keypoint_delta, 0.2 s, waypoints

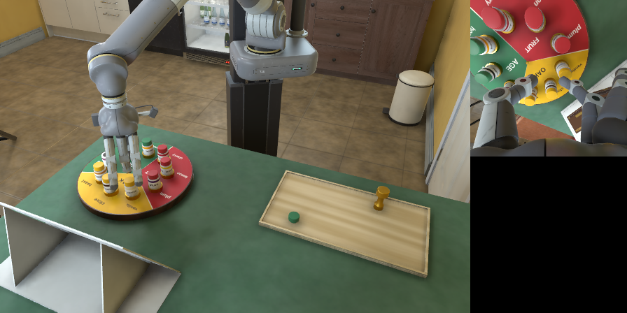R -304 648 839, 0 100 -5, 22 -5 -97, 40, tips 0 -33 175, 30 122 160, 0 31 178, -30 123 158. Base. Camera 769, 0 60 80, 100 1 0

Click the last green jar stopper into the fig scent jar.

R552499484500500506504500498t500499499i500503497m500500499r500501498 B500500500
